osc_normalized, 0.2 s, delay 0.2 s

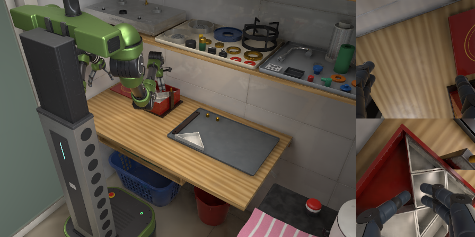R 610 17 116, -3 -24 -97, -73 -66 19, 16, tips 0 -17 145, 12 16 147, -12 16 147. L 402 344 162, 0 0 -100, 91 -41 0, 126, tips 0 75 145, 12 -74 147, -12 -74 147. Base. Camera -796 -1097 1183, 66 47 -59, 57 -82 -1

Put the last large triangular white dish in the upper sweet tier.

[-0.208, -0.042, 0.082, 0.019, -0.003, 0.175, 0.20, 0.000, -0.104, 0.000, 0.000, 0.109, 0.000, 0.000, 0.109, 0.000, 0.000, 0.000, 0.000, 0.000, 0.000, 0.000, -1.00, 0.000, 0.000, 0.000, 0.000, 0.000, 0.000, 0.000, 0.000, 0.000, 0.000, 0.000, 0.000]
